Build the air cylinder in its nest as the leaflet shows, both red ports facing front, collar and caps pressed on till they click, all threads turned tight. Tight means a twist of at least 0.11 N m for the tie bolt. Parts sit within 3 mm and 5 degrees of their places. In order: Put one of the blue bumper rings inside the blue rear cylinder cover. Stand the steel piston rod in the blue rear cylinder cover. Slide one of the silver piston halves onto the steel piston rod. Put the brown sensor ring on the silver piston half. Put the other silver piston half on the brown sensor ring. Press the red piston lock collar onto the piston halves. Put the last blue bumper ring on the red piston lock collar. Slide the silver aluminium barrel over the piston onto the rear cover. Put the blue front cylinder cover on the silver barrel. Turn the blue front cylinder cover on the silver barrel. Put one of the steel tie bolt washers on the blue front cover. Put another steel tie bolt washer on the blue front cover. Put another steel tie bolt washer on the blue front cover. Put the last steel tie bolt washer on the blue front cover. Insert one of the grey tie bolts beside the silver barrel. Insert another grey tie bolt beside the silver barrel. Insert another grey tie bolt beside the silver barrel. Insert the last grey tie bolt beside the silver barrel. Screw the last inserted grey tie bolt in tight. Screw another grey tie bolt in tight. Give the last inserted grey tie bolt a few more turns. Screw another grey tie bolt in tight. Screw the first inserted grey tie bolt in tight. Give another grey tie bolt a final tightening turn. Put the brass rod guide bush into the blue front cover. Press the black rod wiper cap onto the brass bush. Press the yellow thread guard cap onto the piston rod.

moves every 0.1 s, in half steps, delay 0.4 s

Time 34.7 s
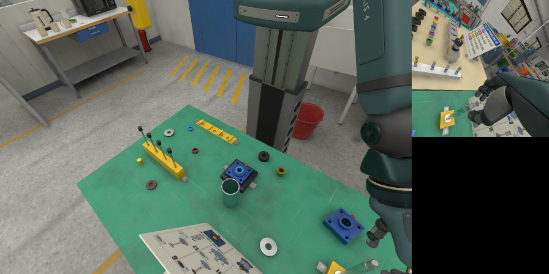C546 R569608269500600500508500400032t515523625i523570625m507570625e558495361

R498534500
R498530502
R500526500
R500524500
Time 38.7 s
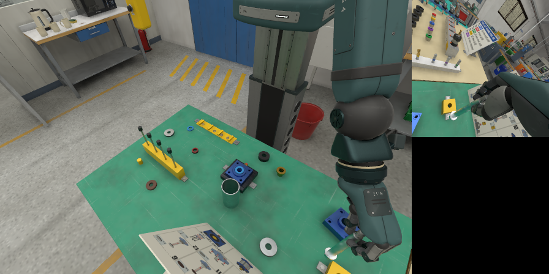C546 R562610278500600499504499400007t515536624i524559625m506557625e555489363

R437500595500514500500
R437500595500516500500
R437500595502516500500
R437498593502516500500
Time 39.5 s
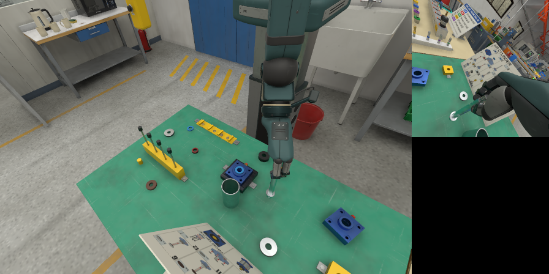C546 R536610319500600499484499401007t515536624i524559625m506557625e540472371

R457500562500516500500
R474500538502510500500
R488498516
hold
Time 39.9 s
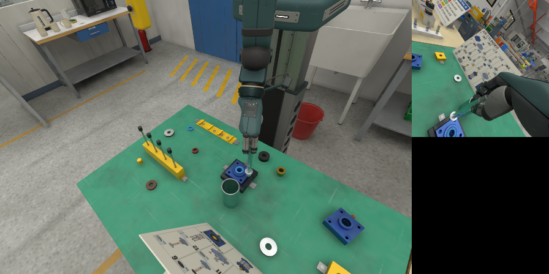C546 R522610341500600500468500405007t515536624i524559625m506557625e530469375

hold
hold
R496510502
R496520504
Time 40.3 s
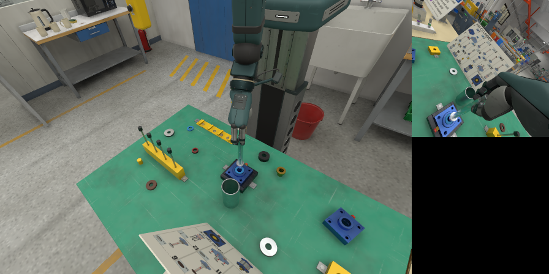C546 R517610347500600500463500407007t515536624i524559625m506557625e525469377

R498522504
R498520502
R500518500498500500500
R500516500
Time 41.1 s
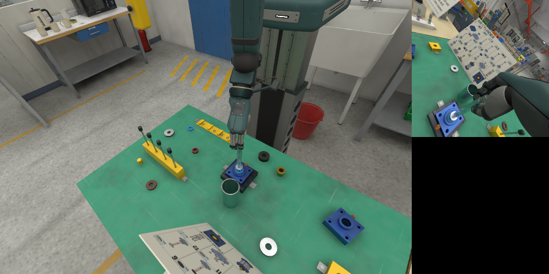C546 R516616348500600500462500407007t515536624i524559625m506557625e523475374

R500498500
Ri498491497
R500500500t501509497i498493498m500496498
Rt500503499i499498499m500499499
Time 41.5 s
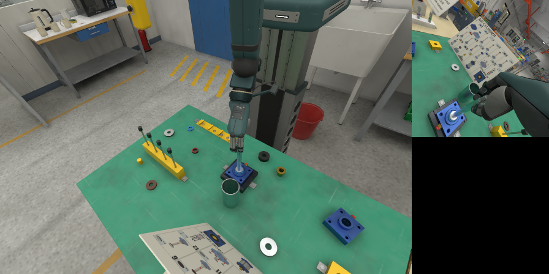C546 R516619348500600500462500407007t515536624i524559625m506557625e522478373

Rt500499500i500501500m500501500
Rt500497500i500503500m500504500
Rt500495500i500505500m500505500
Rt500488500i500512500m500513500
R500496500i500508500m500510500
R500480500t500493500
R500462502
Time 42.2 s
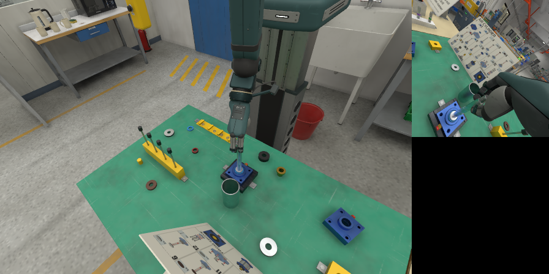C546 R516619348500600500462500407011t515534624i524561625m506559625e522478373

R500448502
R500442500
R500450500
R500464500
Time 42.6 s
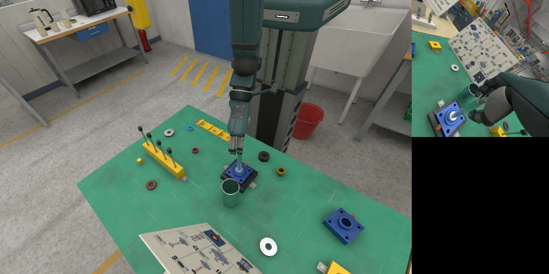C546 R516618348500600500462500407031t515524624i524570625m506570625e523476374

R500480500
R500494500
hold
hold
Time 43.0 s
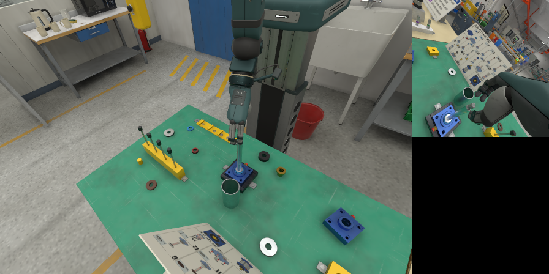C546 R516606348500600499462499407032t515523624i524570625m506570625e525465380

hold
Rt500497501i499505501m500496498
Rt500486502i497517502m499484487
Rt500474501i496528501m499476471
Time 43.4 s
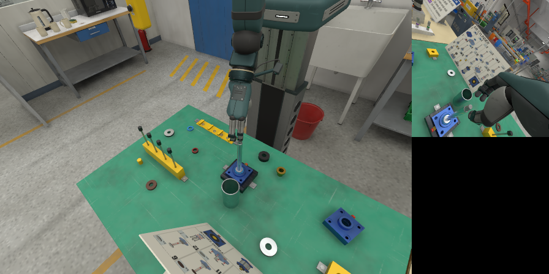C546 R516603348500600500462500407032t515523624i524570625m506570625e526463381

Rt500470498i495529498m500478456
Rt501477497i494519496m501488467
Rm501496482
Rm501499494
Rm500501495
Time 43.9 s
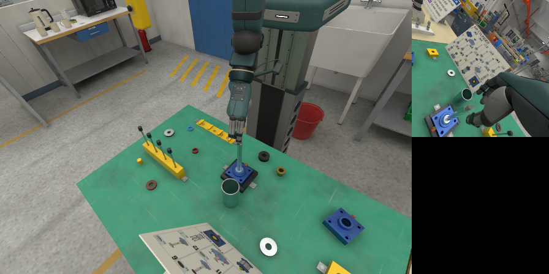C546 R516603348500600500462500407045t515511626i522586628m505555611e526463381

R500502498t499505501i499494500m500501496
R502516482498504496500t499511501i499488500
R504532462496510490500t500514501i500488500
R509550442494514486500t500512498i500488492
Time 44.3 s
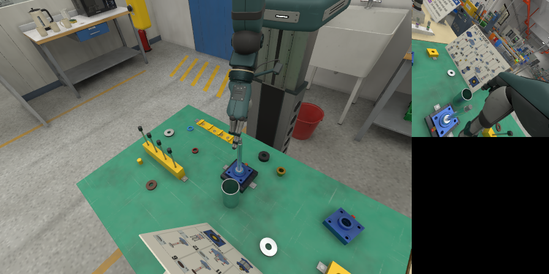C546 R516603348500600500462500407069t516488623i516603625m506543578e526463381

R511560430492516484500t500510492i500494493
R511564426490518482500t500507492i500496492
R511564424488518482500i500498495
R511566424488518484500t500503495i500499497
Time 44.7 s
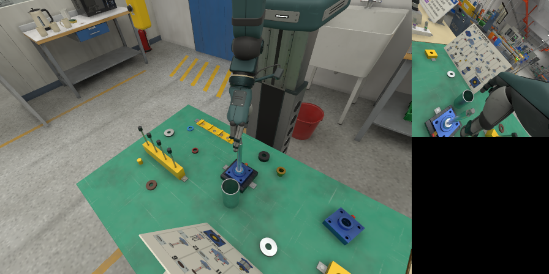C546 R517607344503600498459500409055t515498625i515592625m506544574e526467378

R513568426488516484500t500504498i500497500
R511568428486516484500t500501498i500501500
R511568428486516486500t500500498i500500499
R511570430486514486500
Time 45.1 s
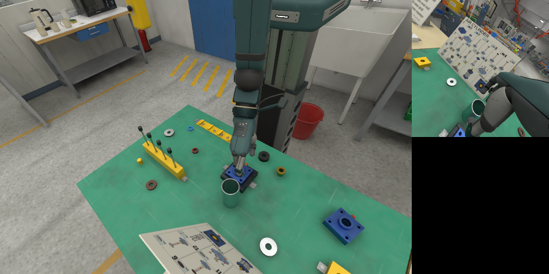C546 R520620328516598491448500415040t515509617i515584616m506544574e527482369

R511572432486514486500
R509572436486512488500
R507570442488510490500
R504556456490508492500
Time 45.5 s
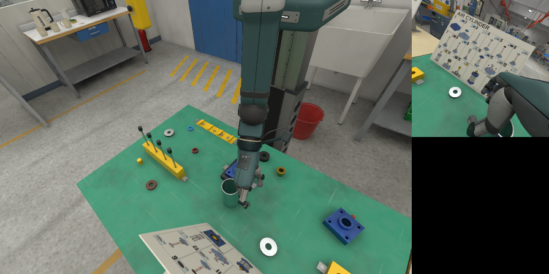C546 R523635312525595481438501421037t516511614i515583615m506544574e529500363

R502538470492506494500
R500518486
R498506496
hold
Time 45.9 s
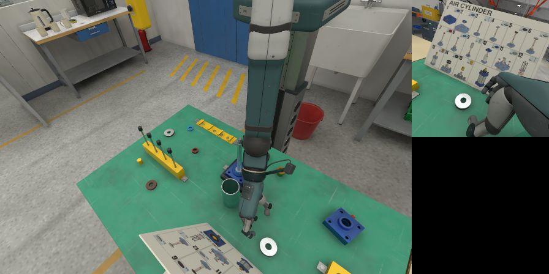C546 R526651297532590470431501427037t515511613i515583614m506544574e532521361

hold
hold
hold
R508512486500498500500
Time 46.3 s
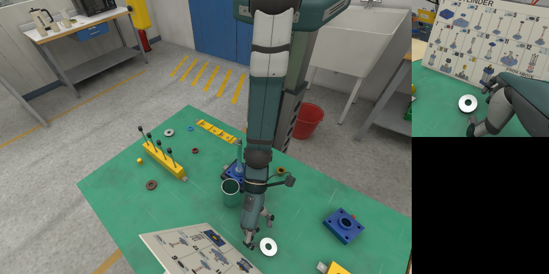C546 R527656293534588467430500429037t515511613i515583614m506544574e533528362

R516526472500496500500
R518532474500496500500
R516528480
R510516490498498500500
R502506498
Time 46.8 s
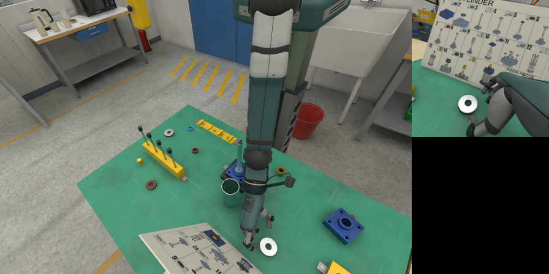C546 R527657292534588467430500429037t515511613i515583614m506544574e534530362

hold
hold
R502504500t500504495i500495493
R504508498t501505494i501495493
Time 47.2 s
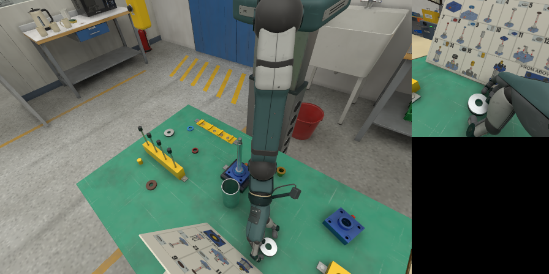C546 R531663287535588467432500427037t515511613i515583614m506544574e536538364

R502508498
R502506496500500500500t501504497i501496498
Rt500505499i500495500
Rt499500500i500498500
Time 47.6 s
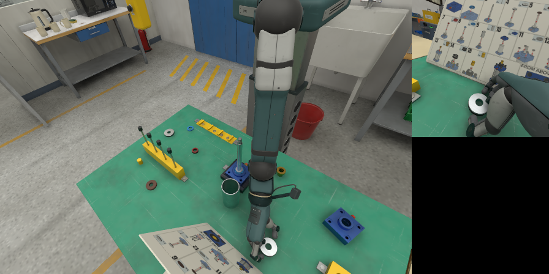C546 R531663287535588467432500427034t516513611i515580611m506544574e536539364

Rt500502500
Rt500504500i500497499m500500497
Rt501506499i501495498
Rt501506499i501494499m500500497
Ri501494499m500500497
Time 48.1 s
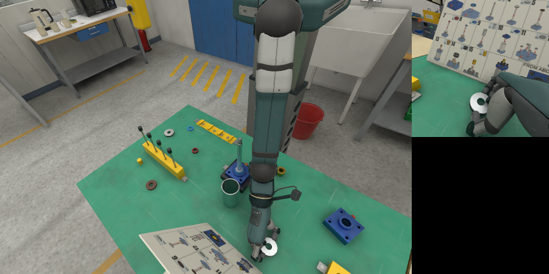C546 R531664287535588467432500427029t516516607i516576608m506544574e537540365

Rt500506499m500500497
Rm500500497
R500494500m500500497
R500484500
R500470502m500500497
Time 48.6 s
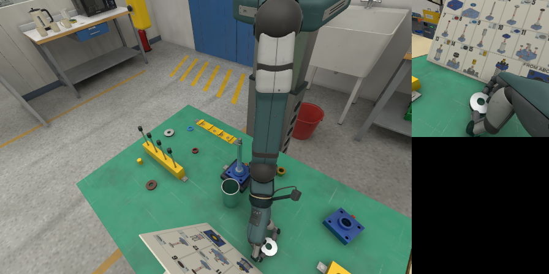C546 R532665287535588467432500427027t517518607i516576607m506544570e537541365

R498456508
R494440526502502500500m500500497
R492426542
R489420558500504500500
